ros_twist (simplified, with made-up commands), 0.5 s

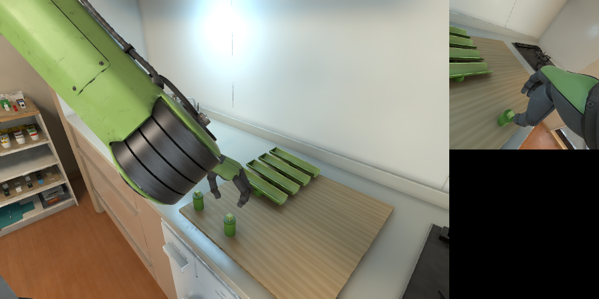R 207 -452 141, -2 -10 -99, -20 -98 10, 49, tips 15 15 124, 21 79 126, 4 79 125, -13 79 122. Base. Camera -266 -493 532, 87 9 -48, 9 -100 -3

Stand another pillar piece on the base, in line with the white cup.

twist: {linear: {x: -0.001, y: -0.001, z: -0.063}, angular: {x: 0.07, y: -0.03, z: -0.12}}
gripper: {position: 0.049}
thumb: {thumb_x: 0.000, thumb_y: 0.000, thumb_z: 0.000}
index: {index_x: 0.000, index_y: 0.000, index_z: 0.000}
middle: {middle_x: 0.000, middle_y: 0.000, middle_z: 0.000}
ring: {ring_x: 0.000, ring_y: 0.000, ring_z: 0.000}
cmd_vel: {linear: {x: 0.000, y: 0.000}, angular: {z: 0.000}}
